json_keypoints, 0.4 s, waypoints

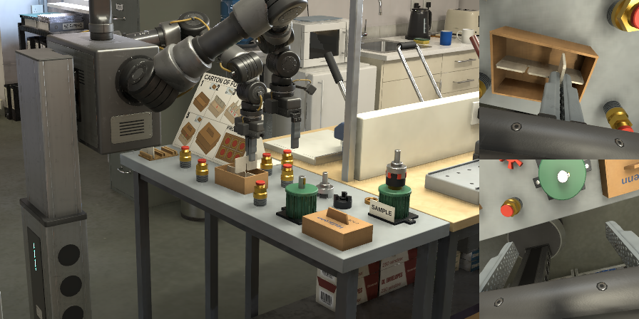R 419 -320 231, 0 0 -100, 0 -100 0, 110. L 509 -47 98, 0 0 -100, 12 -99 0, 2. Base. Camera -751 -1868 754, 53 80 -29, 83 -55 1
{"right": {"points": [419.4, -320.0, 351.0, 419.5, -254.9, 231.0, 419.4, -384.9, 231.0]}, "left": {"points": [509.2, -47.0, 217.7, 509.9, -58.3, 97.7, 507.2, -36.5, 97.7]}, "base": [0.0, 0.0, 0.000]}

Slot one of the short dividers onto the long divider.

{"right": {"points": [419.6, -320.1, 350.9, 419.6, -255.0, 230.9, 419.6, -385.0, 230.8]}, "left": {"points": [508.7, -48.2, 192.8, 510.0, -57.7, 72.8, 507.5, -37.9, 72.8]}}
